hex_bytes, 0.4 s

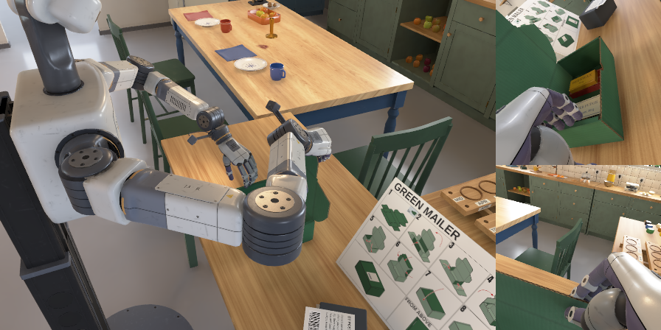R 155 635 909, -7 85 52, 90 -18 41, 0, tips 15 36 125, 21 52 126, 4 52 126, -12 55 122, -27 56 109. L -44 832 1025, 13 99 -11, -71 17 68, 60, tips 15 -10 125, 21 -85 126, 4 -84 125, -12 -85 122, -27 -87 109. Base. Camera 1700, -1 60 80, 100 2 0

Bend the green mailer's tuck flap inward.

800800800800800800FFF8269537567EB7477A480C7C77CA7FD7A27ED8007B88008008008008008008005C0800800800800800800800800800800800800800800800800800800
